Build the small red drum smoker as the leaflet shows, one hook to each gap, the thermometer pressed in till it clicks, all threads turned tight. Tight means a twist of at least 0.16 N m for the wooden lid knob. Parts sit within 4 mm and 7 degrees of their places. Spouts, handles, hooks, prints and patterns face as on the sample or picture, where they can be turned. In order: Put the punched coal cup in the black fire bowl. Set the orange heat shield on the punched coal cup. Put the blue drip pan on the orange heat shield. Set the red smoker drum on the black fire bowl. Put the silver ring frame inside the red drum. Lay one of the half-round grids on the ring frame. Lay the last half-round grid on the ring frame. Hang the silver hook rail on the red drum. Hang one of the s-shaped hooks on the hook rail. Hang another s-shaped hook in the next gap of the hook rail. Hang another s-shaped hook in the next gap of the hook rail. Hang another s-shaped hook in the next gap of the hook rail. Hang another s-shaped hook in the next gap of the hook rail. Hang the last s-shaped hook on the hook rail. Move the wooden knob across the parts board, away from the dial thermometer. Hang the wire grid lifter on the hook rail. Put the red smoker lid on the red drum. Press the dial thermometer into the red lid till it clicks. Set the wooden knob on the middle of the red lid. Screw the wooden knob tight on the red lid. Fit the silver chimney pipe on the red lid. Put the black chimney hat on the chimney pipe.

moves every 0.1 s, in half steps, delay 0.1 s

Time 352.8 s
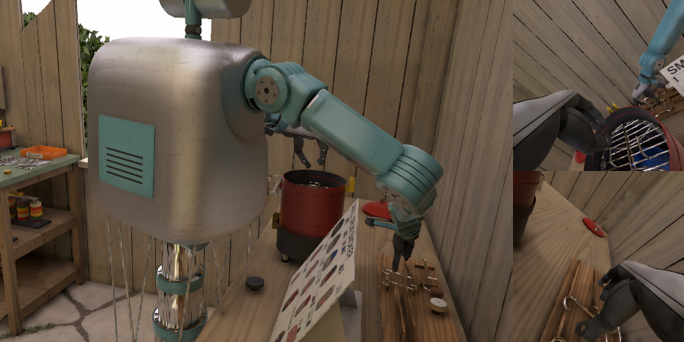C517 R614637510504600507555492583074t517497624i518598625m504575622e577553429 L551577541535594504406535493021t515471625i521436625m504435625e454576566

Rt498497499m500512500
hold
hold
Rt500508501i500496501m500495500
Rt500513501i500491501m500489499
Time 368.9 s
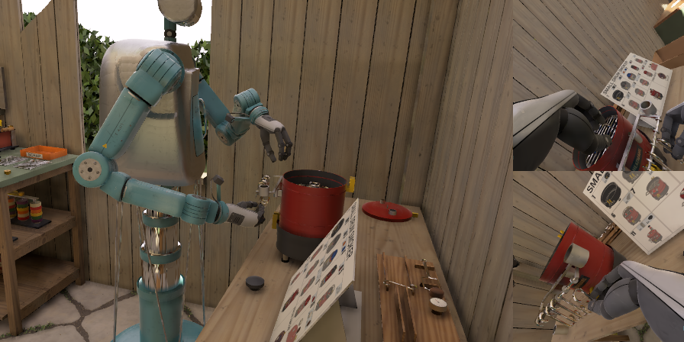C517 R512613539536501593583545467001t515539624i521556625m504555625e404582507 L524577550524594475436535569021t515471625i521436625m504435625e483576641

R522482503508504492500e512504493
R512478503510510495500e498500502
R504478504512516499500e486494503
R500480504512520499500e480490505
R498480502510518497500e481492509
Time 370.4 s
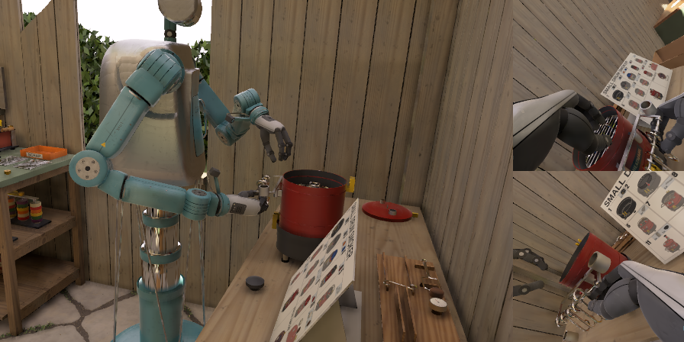C517 R512605540537497593588532466001t515539624i521556625m504555625e403580502 L524577550524594475436535569021t515471625i521436625m504435625e483576641

R502510496490492499500
R502510498494496500500
hold
hold
hold
R500502500498500500500
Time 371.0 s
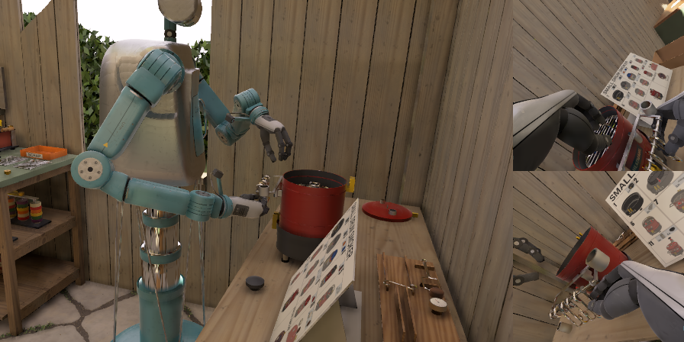C517 R512607540530504595591530471001t515539624i521556625m504555625e406580497 L524577550524594475436535569021t515471625i521436625m504435625e483576641

R500504498496500500500
R500504498
R500504500
hold
hold
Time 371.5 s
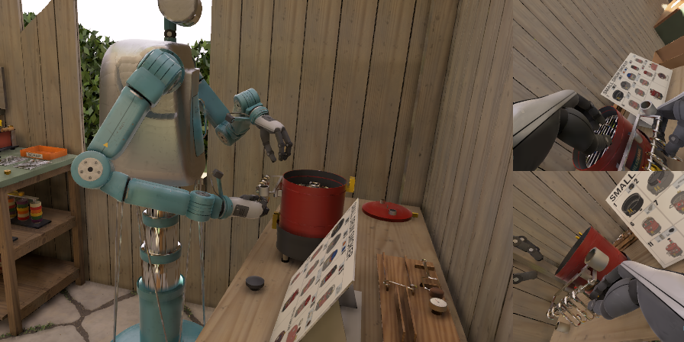C517 R512608540530506595591530470001t516539624i521555625m504555625e406580497 L524577550524594475436535569021t515471625i521436625m504435625e483576641

hold
R500498498498494502500
R502496496496488502500
R502498496498490500500
R502502498
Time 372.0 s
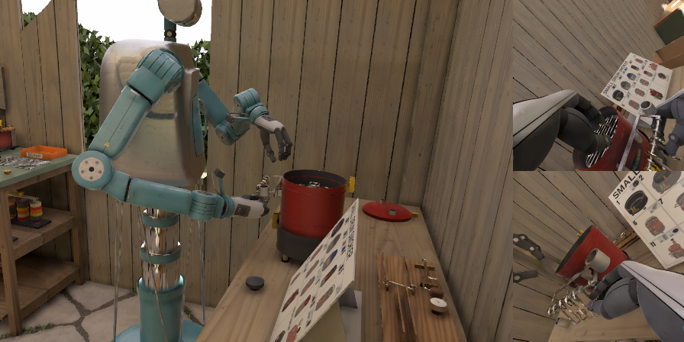C517 R512608540524508597592530474001t516539624i521555625m504555625e408579494 L524577550524594475436535569021t515471625i521436625m504435625e483576641

R500502502500498500500
hold
hold
hold
Rt500502500i500499500m500499500
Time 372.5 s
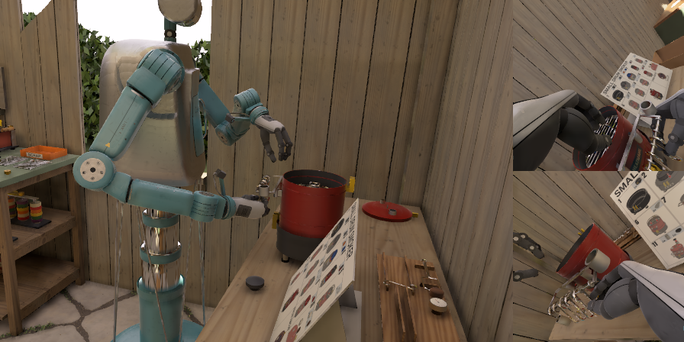C517 R512608540523508597592530476001t516539624i521555625m504555625e409579493 L524577550524594475436535569021t515471625i521436625m504435625e483576641

Rt499500500i500501500m500499500
Rt500499500m500501500
Rt500498500i500502500m500502500
Rt500498500i500502500m500503500
Rt500497500i500503500m500504500
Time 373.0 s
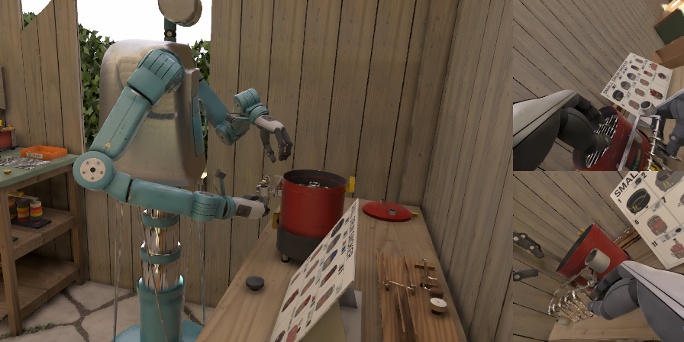C517 R512608540523508597592530476004t515537624i521557626m504557625e409579493 L524577550524594475436535569021t515471625i521436625m504435625e483576641

Rt500497500i500503500
Rt500497500
Rm500501500
hold
hold
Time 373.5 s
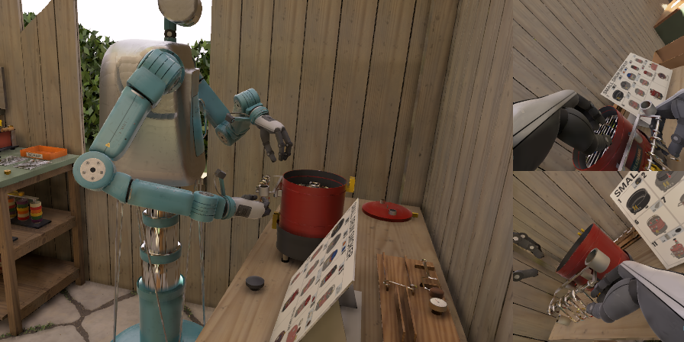C517 R512608540523508597592530476012t515534624i521560626m504560625e409579494 L524577550524594475436535569021t515471625i521436625m504435625e483576641

hold
R497500488
R491500474
R486500461
R478500457
R465502450
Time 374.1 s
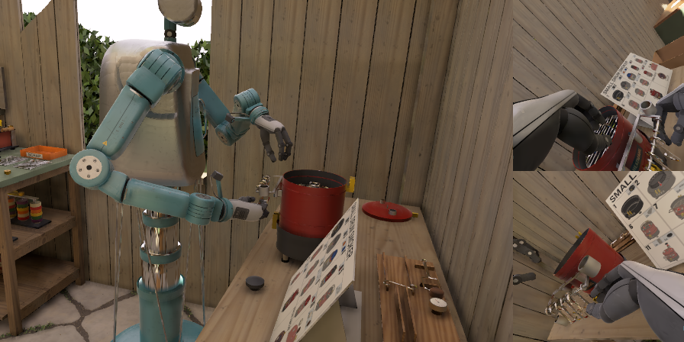C517 R510608534523508597592530476012t515533624i521560626m504560625e407578493 L524577550524594475436535569021t515471625i521436625m504435625e483576641

R457502446496496500500
R463498438490490499500
R484490433486484499500
R523478439480478499500
R559468449474476501500
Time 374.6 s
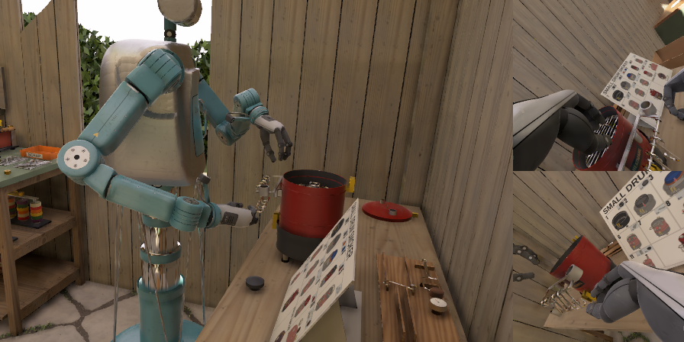C517 R502607518515516598594528481012t515533624i521560626m504560625e403573488 L524577550524594475436535569021t515471625i521436625m504435625e483576641

R586458463470478502500e595464405
R599452475468482502500e609456412
R603446485468482500500e616450424
R601442491468484502500
R596440497468484502500
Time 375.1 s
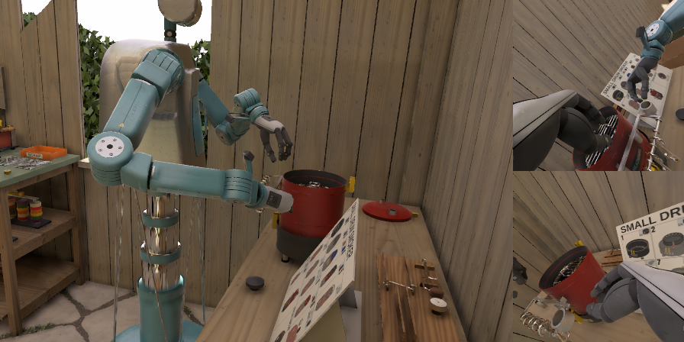C517 R525596510496542591596525492012t515533624i521560626m504560625e429563466 L524577550524594475436535569021t515471625i521436625m504435625e483576641

R590438501466486502500
R578436502466486502500
R566438504468488502500
R550448505476490503500
R534462504484494501500
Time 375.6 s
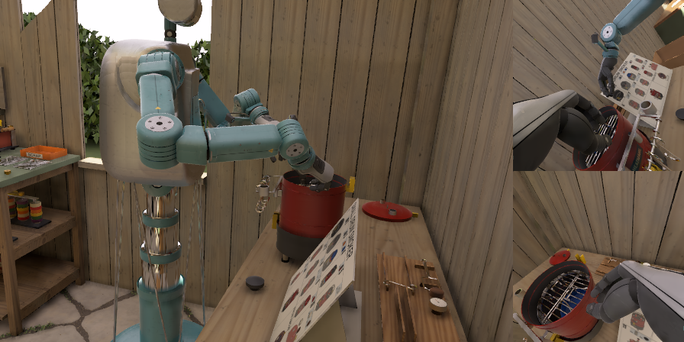C517 R545582510484566573596527497012t515533624i521560626m504560625e457550459 L524577550524594475436535569021t515471625i521436625m504435625e483576641

R518480503492498500500
R506492502496498500500
R500498500
hold
hold
B500498502
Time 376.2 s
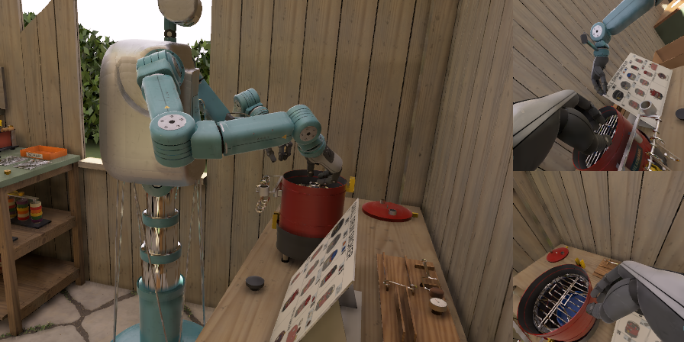C517 R548578510481570569596528498012t515533624i521560626m504560625e464549460 L524577550524594475436535569021t515471625i521436625m504435625e483576641

B499492509
B498484519
B496475530
B496466540
B495459549
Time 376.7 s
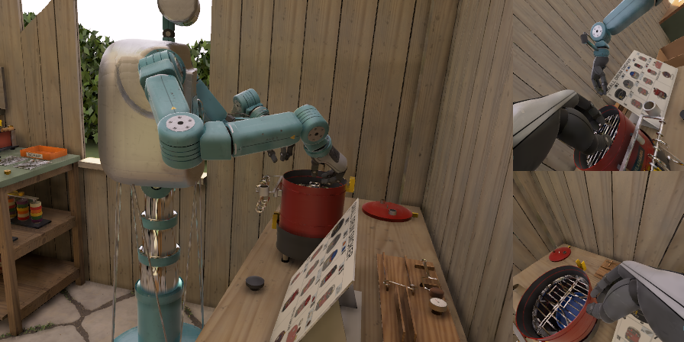C517 R551578510479570568596528502012t515533624i521560626m504560625e470549456 L525577550525594476434535566021t515471625i521436625m504435625e480576637

B495452556
B495446563
B494442569
B494438574
B495435576
